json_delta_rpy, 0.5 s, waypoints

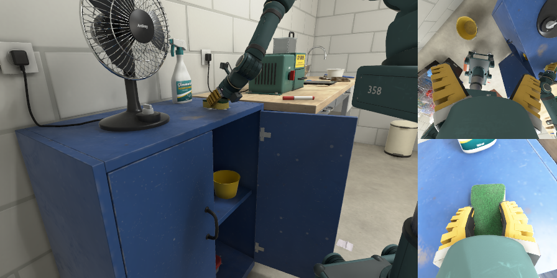R 456 -550 448, 43 -63 -64, -83 -56 0, 41. L 580 -45 780, 0 0 -100, 0 -100 0, 87. Camera 611 334 592, -13 -94 -32, -99 14 -3

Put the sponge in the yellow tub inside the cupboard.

{"right": {"position": {"x": -34.5, "y": 7.2, "z": -2.8}, "grip": 0.43}, "left": {"position": {"x": 0.2, "y": 0.0, "z": -0.1}, "rotation": {"roll": 0.0, "pitch": -0.1, "yaw": 0.0}}}
